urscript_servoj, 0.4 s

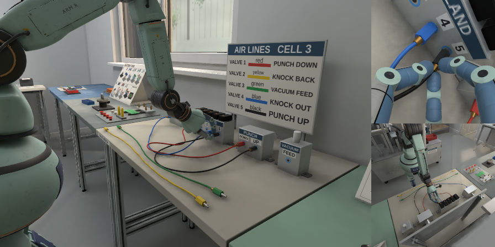R joints 2 45 117 -3 -41 64, 592 -17 48, 78 0 -62, 29 -89 36, 7, tips 0 -8 146, 13 8 147, -8 6 147. Torso joints 274. Base. Camera -2 -705 349, 55 79 -28, 82 -57 0
servoj([0.0416, 0.7779, 2.0375, -0.0595, -0.7126, 1.1147])
rq_move(243)
set_thumb([0.000, -0.008, 0.146])
set_index([0.013, 0.008, 0.147])
set_middle([-0.008, 0.006, 0.147])
set_torso([0.274])
set_base([0.000, 0.000, 0.0000])

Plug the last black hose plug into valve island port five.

servoj([0.0460, 0.7837, 2.0104, -0.0677, -0.6928, 1.1188])
rq_move(255)
set_thumb([0.000, -0.003, 0.144])
set_middle([0.001, -0.002, 0.141])
